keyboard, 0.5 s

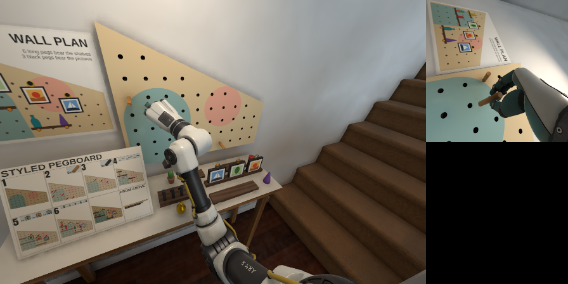R -192 222 532, -42 20 88, -70 -69 -18, 4, tips 15 36 124, 25 57 125, 5 54 125, -10 42 56, -22 42 51. Base. Head -40 26. Camera 648, 4 52 85, 100 -8 0

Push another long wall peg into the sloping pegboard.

> a1 r21 s8 i9 e1 j4 x4 thumb 0 -6 2 index 0 3 1 middle 1 3 2
